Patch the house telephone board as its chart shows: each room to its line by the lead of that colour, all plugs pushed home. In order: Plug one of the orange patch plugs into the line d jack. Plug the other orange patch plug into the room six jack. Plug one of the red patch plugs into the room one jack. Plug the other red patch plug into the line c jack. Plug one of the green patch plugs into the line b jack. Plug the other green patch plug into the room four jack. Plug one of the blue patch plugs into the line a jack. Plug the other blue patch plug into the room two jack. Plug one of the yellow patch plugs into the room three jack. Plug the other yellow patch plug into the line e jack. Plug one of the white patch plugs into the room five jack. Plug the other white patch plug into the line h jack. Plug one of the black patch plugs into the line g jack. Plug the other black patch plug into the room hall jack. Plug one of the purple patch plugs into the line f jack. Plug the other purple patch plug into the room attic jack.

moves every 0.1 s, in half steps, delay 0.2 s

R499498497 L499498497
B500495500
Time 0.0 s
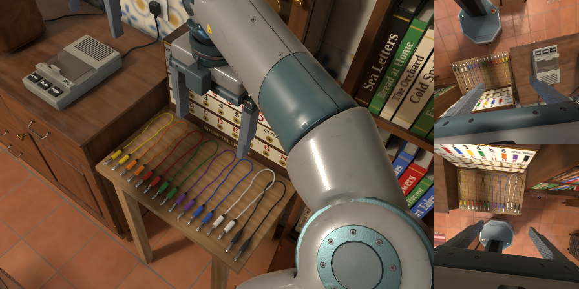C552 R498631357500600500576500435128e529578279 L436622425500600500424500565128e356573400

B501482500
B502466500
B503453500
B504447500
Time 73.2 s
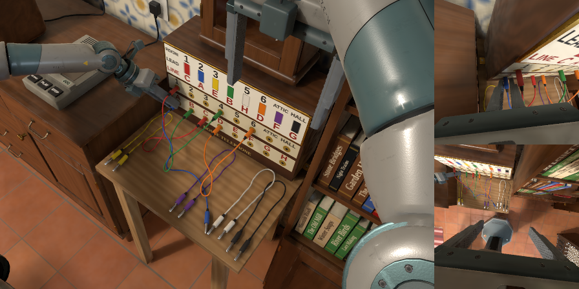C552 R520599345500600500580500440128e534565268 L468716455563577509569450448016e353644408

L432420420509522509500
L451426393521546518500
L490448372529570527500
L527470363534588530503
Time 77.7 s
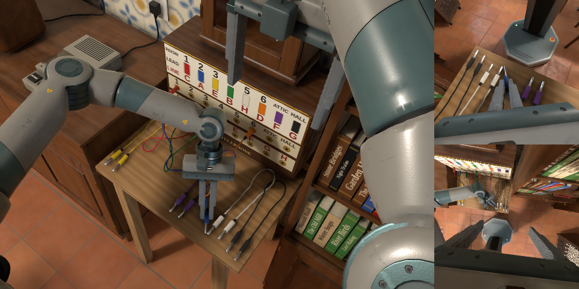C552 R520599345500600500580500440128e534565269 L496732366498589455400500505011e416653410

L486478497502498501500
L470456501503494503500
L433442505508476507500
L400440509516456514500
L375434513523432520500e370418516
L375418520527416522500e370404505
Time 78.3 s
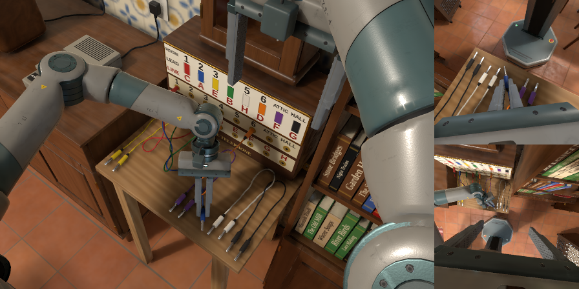C552 R520599345500600500580500440128e534565269 L492727366498590456400499501011e411649411

L396392527529402520500e380388494
L423372535528394518500e401384482
L451364551527388513500e420388475
L472372573527384509500e435402472
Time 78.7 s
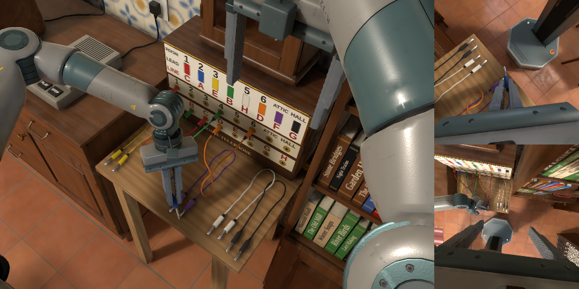C552 R519599345500600500580500440128e534565268 L472712370506596473413492452011e386629412

L488394599525384502500e446422473
L499418622522384497500e457444477
L508442640521384488500e463464484
L515460651518384483500e474480489
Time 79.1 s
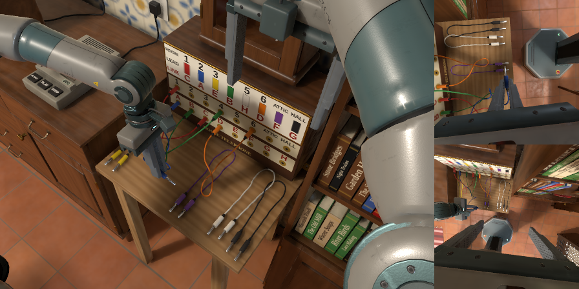C552 R520599345500600500580500440128e534565269 L467694380512599490453497412011e377618408

L516478659518386477500e480496496
L519492664516388472500e483508501
L516510666513394466500e487524506
L518530660512402464500e494534511
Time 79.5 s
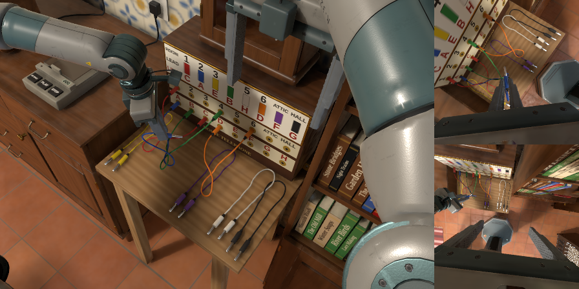C552 R519599345500600500580500440128e534565269 L469687407520597513524508403011e371613406

L521552638509418465500e506542515
L525566608508436471500
L523568569506460481500
L519558538
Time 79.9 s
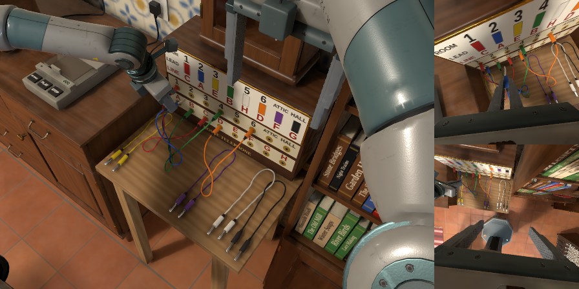C552 R519599346500600500580500440128e534565269 L472692432526592531571503430011e371619408

L513538517
hold
L503506499501500498500
hold
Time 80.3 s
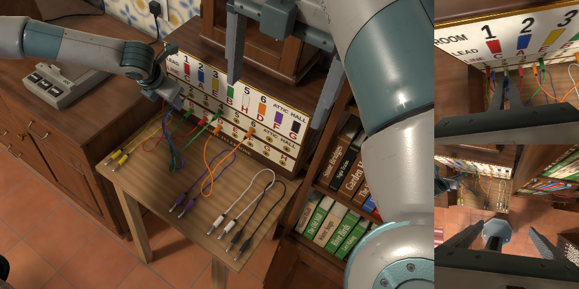C552 R520599346500600500580500440128e534565268 L474701440527589536580500440011e373623409

hold
hold
hold
hold
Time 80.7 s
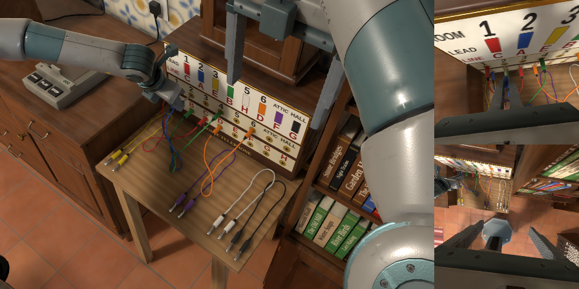C552 R520599345500600500580500440128e534565268 L475702440528589536580500440011e373624410

L501496496
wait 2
L504498499
L507498504
L511498510
L515498513
L518496521
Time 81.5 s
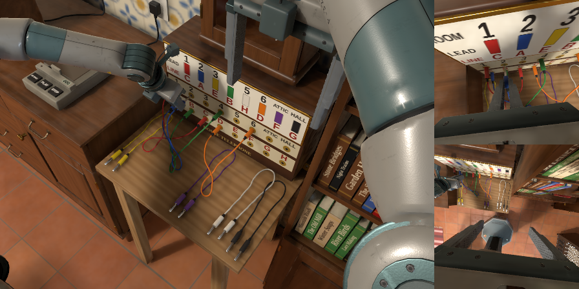C552 R519599345500600500580500440128e534565269 L476702440528589536580500440011e374624410

L523496527
L526496530
L526496530
L524496529
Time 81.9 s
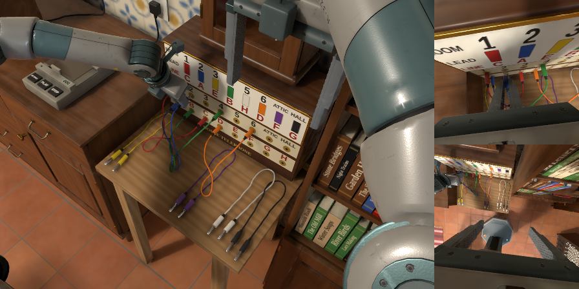C552 R519599345500600500580500440128e534565269 L479702444527589536580500440011e378624410

L526496530e529498501
L520496523
hold
L514496515
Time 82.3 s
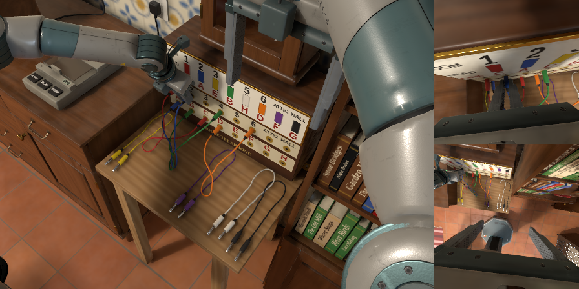C552 R519599345500600500580500440128e534565269 L481702447526590535580500440011e381624410

hold
hold
hold
L506496506
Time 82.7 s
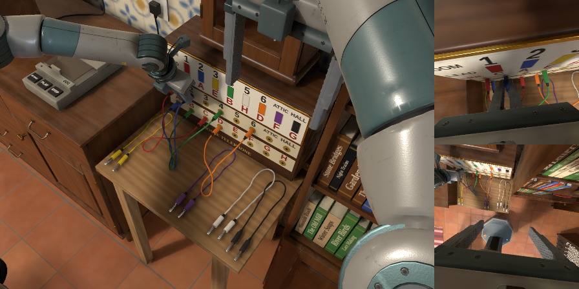C552 R519599345500600500580500440128e534565269 L481702447526590534580500440011e381624410

L503496499506500496510
L501496496506500496509
hold
hold
L494490492
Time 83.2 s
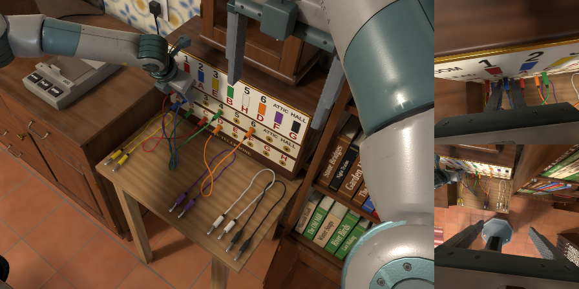C552 R520599346500600500580500440128e534565269 L482702448527590536580500440020e381624411

L486474485
L475458473499504502500
L458450456501526515500
L441456444501550530500
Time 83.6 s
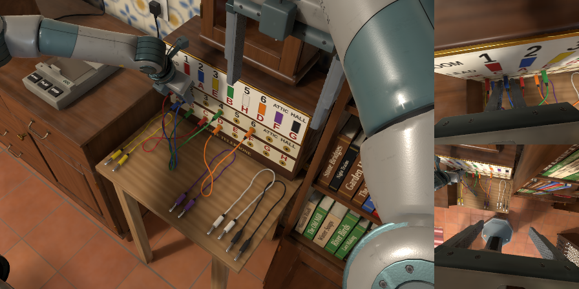C552 R519599345500600500580500440128e534565268 L480701446527589536580500440020e379623410

L432476439502576545500
L430496443499592552500e485482493
L434512446495602553500e497490497
L438520452491608552500e503494499
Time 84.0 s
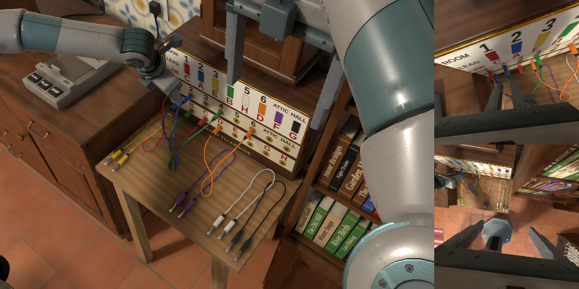C552 R519599345500600500580500440128e534565269 L472694439524592532565510424020e372619408

L441524455488610549500e506504502
L442526458485612546500e511508504
L444526460480612540500e511514506
L443526462477612537500e513516506
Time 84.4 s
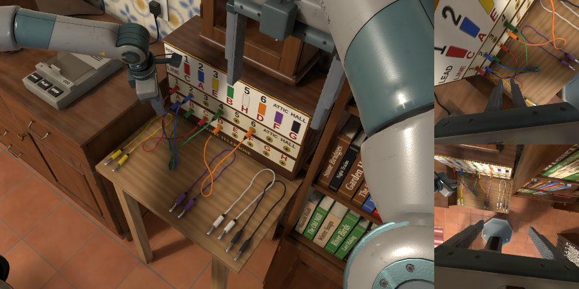C552 R520599345500600500580500440128e534565269 L461697430509598517499517401020e371619408

L442526464472612533500e512522508
L442524464470612528500e512522508
L442526466465612524500e512524508
L441528468461612521500
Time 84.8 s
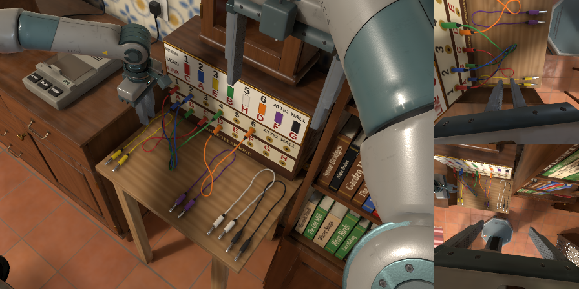C552 R520599345500600500580500440128e534565269 L453701425497600505445502416020e372620408

L440530472457612515500
L439532473454610512500
L439538475449608506500
L437544479448604504500e511544510
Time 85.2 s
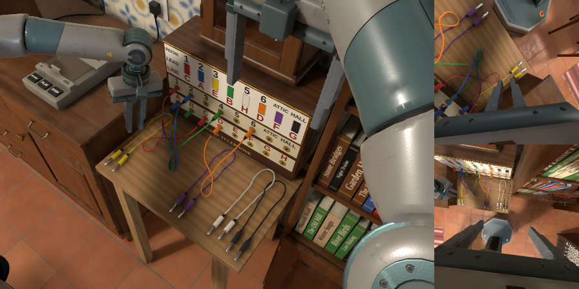C552 R520599345500600500580500440128e534565269 L443706420483598491408480467020e373625410

L444552484449596502500e516544509
L453556489454584499500e522542509
L467554491465562499500
L478546495475540498500
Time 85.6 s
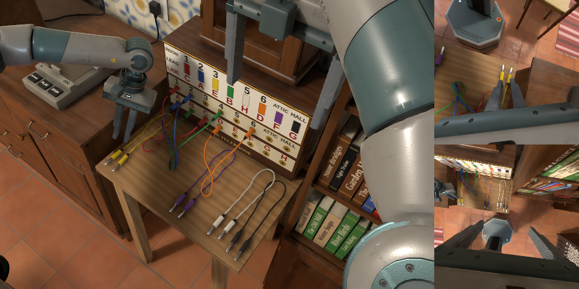C552 R519599345500600500580500440128e534565269 L433713417470593477407477530020e373632411

L488530498
hold
hold
hold
